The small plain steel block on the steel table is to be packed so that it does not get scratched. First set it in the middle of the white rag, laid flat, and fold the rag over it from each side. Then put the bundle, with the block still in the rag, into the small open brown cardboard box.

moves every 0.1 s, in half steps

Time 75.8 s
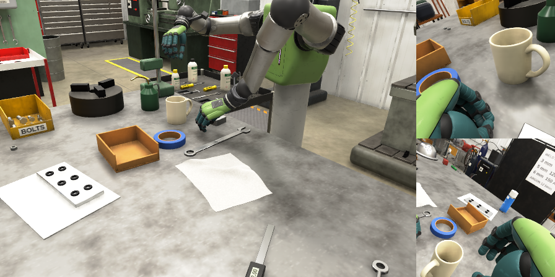C526 R471566583504593463454469417025t515527624i521566625m504567626r487567621l472570610e500551702 L498618533484591538598510517000t517454618i521445623m504443623r488441622l473439609e549513468

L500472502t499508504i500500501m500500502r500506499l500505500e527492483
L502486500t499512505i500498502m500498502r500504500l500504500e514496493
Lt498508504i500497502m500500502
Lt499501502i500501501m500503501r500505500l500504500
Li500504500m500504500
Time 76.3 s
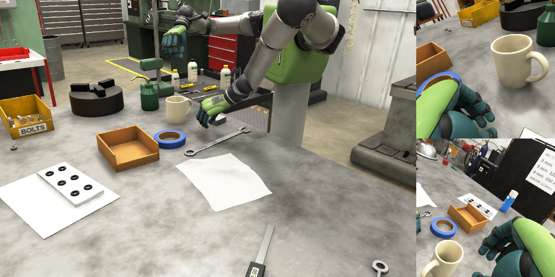C526 R471566583504593463454469417025t515527624i521566625m504567626r487567621l472570610e500551702 L498615533484591539598510518005t515464624i521444625m504444626r488448622l472445609e552512466

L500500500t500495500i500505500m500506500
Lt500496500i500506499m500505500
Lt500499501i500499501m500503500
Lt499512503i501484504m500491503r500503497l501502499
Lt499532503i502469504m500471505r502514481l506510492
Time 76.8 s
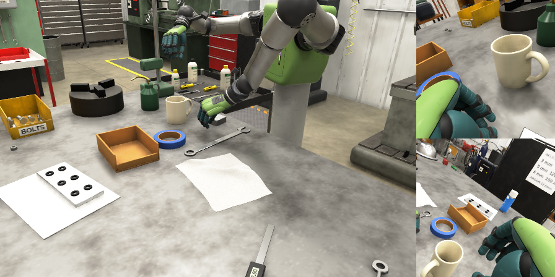C526 R471566583504593463454469417025t515527624i521566625m504567626r487567621l472570610e500551702 L498615533484591539598510518013t514468627i522437628m504442628r488452619l473448608e552512466

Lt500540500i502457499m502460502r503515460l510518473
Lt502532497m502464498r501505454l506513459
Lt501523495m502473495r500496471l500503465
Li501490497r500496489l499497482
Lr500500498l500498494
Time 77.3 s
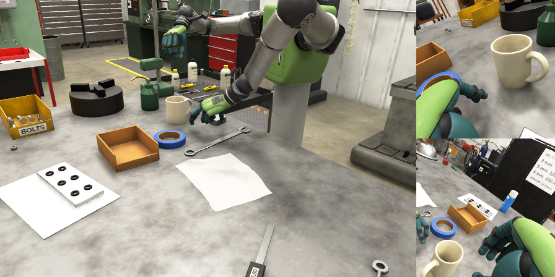C526 R471566583504593463454469417025t515527624i521566625m504567626r487567621l472570610e500551702 L498615533484591539598510518096t515511623i524398626m506395626r490461569l479462563e552512466

Lr500500498
L502492504498506500500t500491501i500503500m500504500r500498497l499499497
L509470512496518502500t500485501i500509500m500510500e526484491
L513458519492530502500t500484501i500510500m500512500e539480484
L515466521492534502500t500492500m500512500e530482490
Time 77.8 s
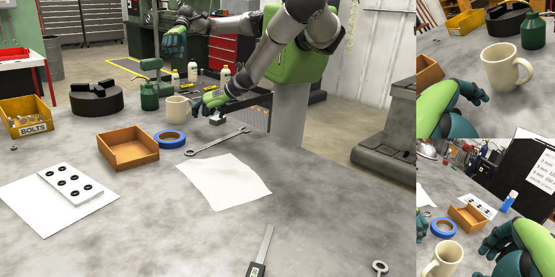C526 R471566583504593463454469417025t515527624i521566625m504567626r487567621l472570610e500551702 L501609536489592537599512502075t515496624i524408626m506406625r490460566l478461560e557509464

L513480521492534502500t500494500i500508499m500511500e514482499
L511492521492534502500t500489500i500503500m500504500l501500499e502486506
L511498519492534502500t500497500i500500499l501500500e496490506
L513502519492534502500i500502500m500502500e494494506
L515504521492534502500e490496507
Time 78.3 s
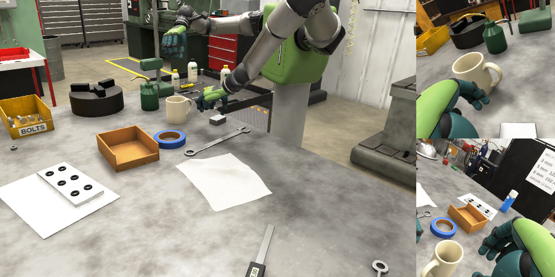C526 R471566583504593463454469417025t515527624i521566625m504567626r487567621l472570610e500551702 L505608542498595532594513469062t515491624i524413625m506413625r491460566l479461560e557506466

L513504521492534502500e488496509
L513504521492534502500e488496509
L513504521492534502500i500501500e487496511
L515504519492532502500e485496511
L515504519492532502500e485496513
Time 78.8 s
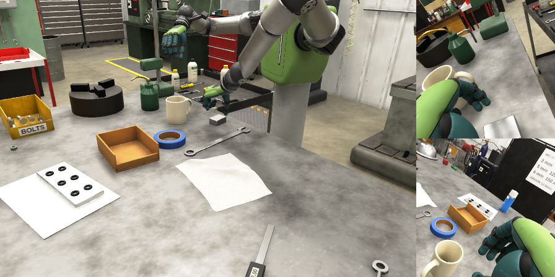C526 R471566583504593463454469417025t515527624i521566625m504567626r487567621l472570610e500551702 L509609547504597523579511440061t515491624i524415625m506415625r491460566l479461560e554504469

L511502517494528502500e487498511
L505502510498516502500e492500506
Le498500502
hold
hold
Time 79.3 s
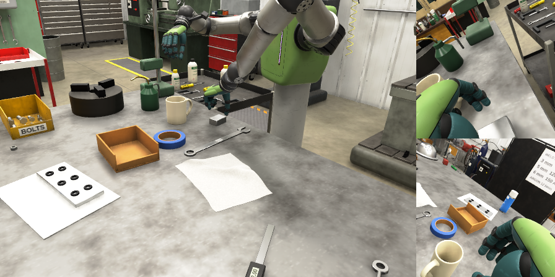C526 R471566583504593463454469417025t515527624i521566625m504567626r487567621l472570610e500551702 L510610549505598521573511432061t515491624i524415625m506415625r491460566l479461560e552504470

L500524498498498498500
L500548496498498496500
L500550496
L498536496
L500520500
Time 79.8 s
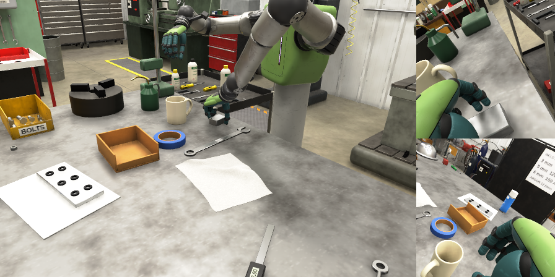C526 R471566583504593463454469417025t515527624i521566625m504567626r487567621l472570610e500551702 L510619548507598520573509433061t515491624i524415625m506415625r491460566l479461560e547511470

hold
hold
hold
Lt500494500i500505500m500505500
hold
Li500505500m500505500
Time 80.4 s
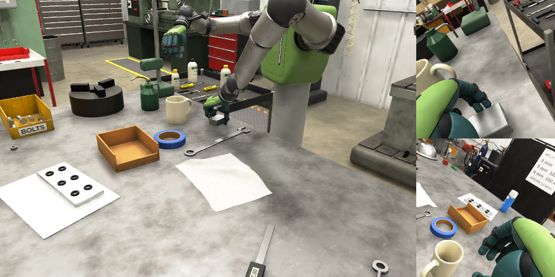C526 R471566583504593463454469417025t515527624i521566625m504567626r487567621l472570610e500551702 L510620548507598520573509433052t515486624i524419625m506419625r491460566l479461560e547512470

Lt500496500i500505500m500505500
Lt500496500i500505500m500505500
Li500505500m500505500
Lt500496500i500505500m501505500
Li500501500m501505500
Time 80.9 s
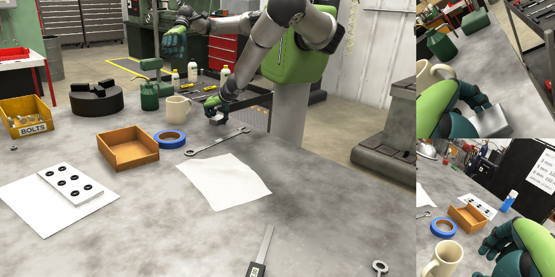C526 R471566583504593463454469417025t515527624i521566625m504567626r487567621l472570610e500551702 L510620548507598520573509433040t516481624i524426626m506426626r491460566l479461560e547512470

Lt499496500m500499500
Lt499496500i500499500m500498500
Lt500496500
Li500503499m500504499
Lt501487498i499508499m500509498r500500498l500500498
Lt502478494i499512498m499512496r500500497l500500497
Lt502476493i499512498m499512496l501500497
Lt502474492i499514497m499513496r499500497l501500497
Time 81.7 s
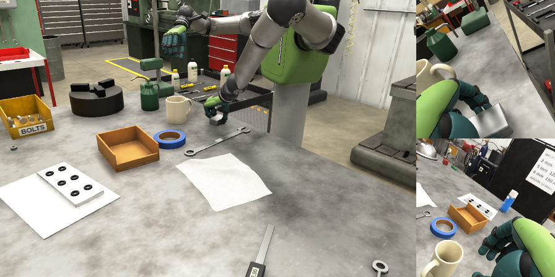C526 R471566583504593463454469417025t515527624i521566625m504567626r487567621l472570610e500551702 L510620548507598520573509433035t515477624i524427625m506427625r491460563l479461557e547512470

Lr499500497
Lr500500497l500500498
Lr500500497l500500498
L500486500
L500462500t502475492r500499497l500499498
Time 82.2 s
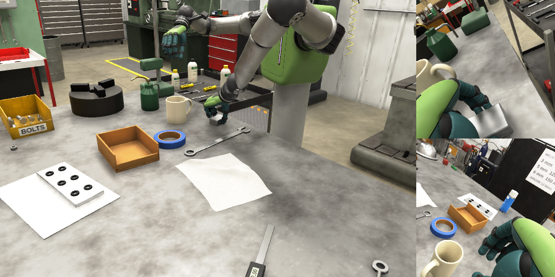C526 R471566583504593463454469417025t515527624i521566625m504567626r487567621l472570610e500551702 L510619548507598520573509433034t515477624i524427625m506427625r490460559l479461554e547511470

L500444498
L500440492
L498450470500498500500m500513496r500499499l500499499
L499462438500496500500
L501476412500494500500
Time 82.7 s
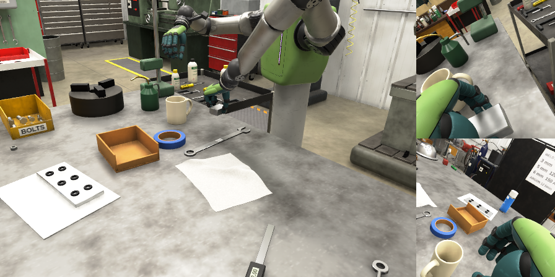C526 R471566584504593463454469417025t515527624i521566625m504567626r487567621l472570610e500551702 L510606541506598520575509434034t515477624i524428625m506427625r490458557l478459552e559501467

L499484396500492500500r499499499l500499499
L498488390500492500500
L498490390500492500500
L498492388500492500500
L498494388498494500500
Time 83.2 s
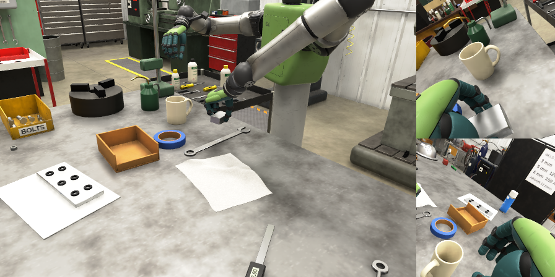C526 R471566583504593463454469417025t515527624i521566625m504567626r487567621l472570610e500551702 L509603511505598521579509440034t514477624i524428625m507427625r490458556l478458551e584507455

L498496390498494500500
L499502396500492500500
L499506400500492500500
L499512404498494498500e527534489
L499512406498494498500e520534491
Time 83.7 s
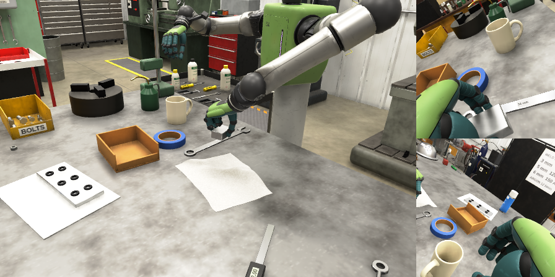C526 R471566583504593463454469417025t515527624i521566625m504567626r487567621l472570610e500551702 L509605483503598521583509445034t514477624i524428625m506427625r490458556l478458551e597515451

L499514404500494500500e512528491
L497512402500494500500e506526494
L499514404498492500500e498524494
L499514406498492500500
L499512404500494500500
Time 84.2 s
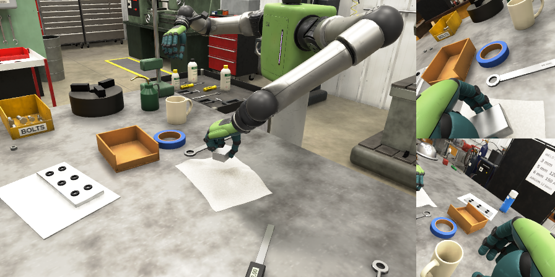C526 R471566583504593463454469417025t515527624i521566625m504567626r487567621l472570610e500551702 L509609457502598521587509451034t514477624i524428625m507427625r490458556l478458551e598522449

L500510426500496500500
L500504466t504474492r500499500
L500498494498498500500
hold
hold
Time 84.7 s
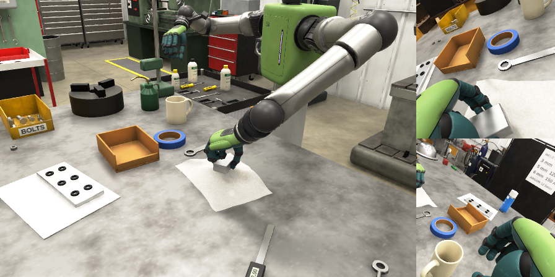C526 R471566583504593463454469417025t515527624i521566625m504567626r487567621l472570610e500551702 L509611447502598521588509453034t515477624i524428625m506428625r490457556l478458551e595524449

L496518502
L494540504
L496542502
L500528500e480504501
L500512500
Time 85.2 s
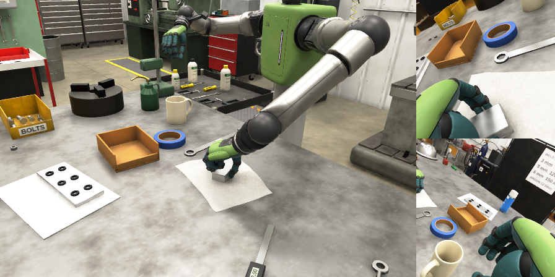C526 R471566583504593463454469417025t515527624i521566625m504567626r487567621l472570610e500551702 L508619448502598521588509453034t515477624i524428625m506428625r490457556l478458551e591527449

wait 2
L502502500t502480495i499510498m500509498
Lt500493499i500503500m500503500
Lt500501500i500499500m500499500
Lt500501500i500499500
Lt500502500i500499500m500499500
Lt500502500i500498500m500498500
